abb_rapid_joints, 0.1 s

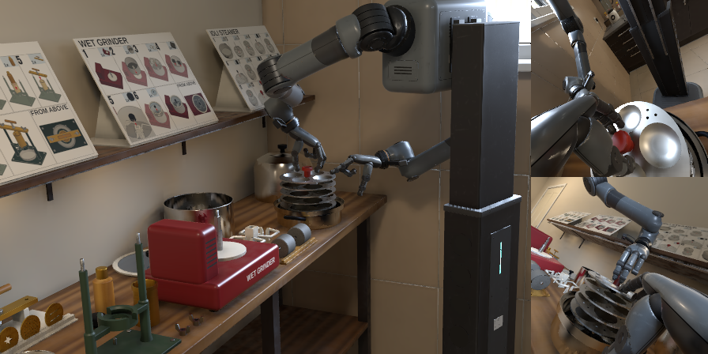R joints -9 24 -28 76 -52 42 66, 428 -63 922, 24 62 -75, 50 58 64, 72, tips 17 -13 122, 29 108 122, 6 44 75, -13 40 67. L joints 57 37 -73 83 103 -71 -89, 492 55 983, 5 4 -100, 71 70 6, 46, tips 17 -16 124, 26 -78 125, 6 -78 124, -13 -41 66. Torso joints 879. Base. Camera -1095 1672 1473, 72 -65 -22, -68 -74 -4
T_ROB_R: MoveAbsJ [-9.4,23.6,-27.9,76.5,-52.5,41.7,65.8], vmax, fine, tool0;
T_ROB_R: g_MoveTo 72.1;
T_ROB_R: Set_thumb [17.0,-12.7,121.6];
T_ROB_R: Set_index [29.3,108.3,122.5];
T_ROB_R: Set_middle [5.6,43.6,74.5];
T_ROB_R: Set_ring [-13.1,40.4,66.7];
T_ROB_L: MoveAbsJ [56.9,37.2,-72.9,82.6,102.8,-71.5,-89.1], vmax, fine, tool0;
T_ROB_L: g_MoveTo 45.8;
T_ROB_L: Set_thumb [16.8,-15.6,123.7];
T_ROB_L: Set_index [26.4,-77.9,124.8];
T_ROB_L: Set_middle [5.6,-78.0,124.4];
T_ROB_L: Set_ring [-13.1,-40.5,66.3];
Set_torso [879.5];
Set_base [0.0,0.0,0.0];

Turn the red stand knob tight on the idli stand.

T_ROB_R: MoveAbsJ [-9.3,23.6,-28.0,76.4,-52.7,41.4,66.1], vmax, fine, tool0;
T_ROB_R: g_MoveTo 70.2;
T_ROB_R: Set_thumb [16.9,-12.1,122.0];
T_ROB_R: Set_index [29.3,107.3,121.5];
T_ROB_R: Set_middle [5.6,43.6,74.7];
T_ROB_R: Set_ring [-13.2,40.4,66.8];
T_ROB_L: MoveAbsJ [57.1,36.8,-72.8,82.0,102.9,-71.7,-89.2], vmax, fine, tool0;
T_ROB_L: g_MoveTo 36.1;
T_ROB_L: Set_thumb [16.8,-20.6,123.7];
T_ROB_L: Set_index [26.4,-72.9,124.8];
T_ROB_L: Set_middle [5.6,-73.0,124.4];
T_ROB_L: Set_ring [-13.4,-40.7,65.5];
